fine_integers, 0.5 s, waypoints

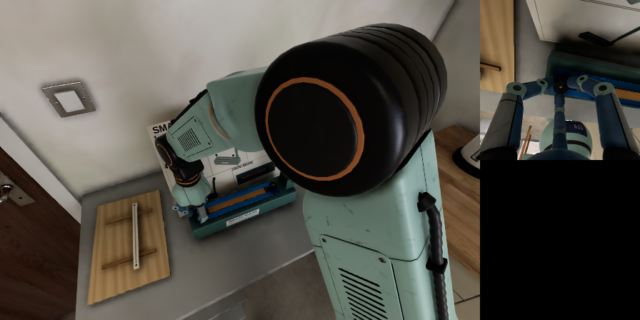R 408 203 87, 0 0 -100, -21 -98 0, 23, tips 0 -20 146, 18 11 145, -16 8 145. Base. Camera 50 186 635, 67 -21 -71, -30 -96 0
40760,20268,8703,31222,-3240,-5,2330,0,-1991,14600,1838,1088,14521,-1571,811,14508,0,0,0

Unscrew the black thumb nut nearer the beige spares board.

40760,20268,8503,31225,-3219,-1,314,0,127,13588,-419,-308,13252,845,-675,12969,-21,23,-1
